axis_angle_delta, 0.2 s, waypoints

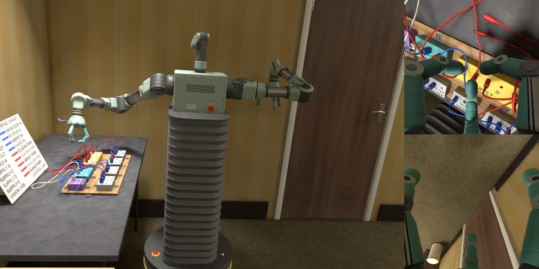R 231 -474 367, 0 0 -100, 100 0 0, 142, tips 0 -82 147, 71 41 147, -71 41 147. L -3 657 142, -41 0 -91, 62 74 -28, 25, tips 0 20 133, 18 -11 133, -18 -10 133. Base. Camera -1734 145 719, 96 -10 -27, -8 -99 7

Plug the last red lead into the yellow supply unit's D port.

right position: 0.0 0.0 0.0
left position: -1.2 -0.2 -5.0; rotation: 0.41 0.49 0.77 13.6; gripper: 2.5; thumb: 0.0 0.0 0.0; index: 0.0 0.0 0.0; middle: 0.0 0.0 0.0
base: 0.0 0.0 0.0
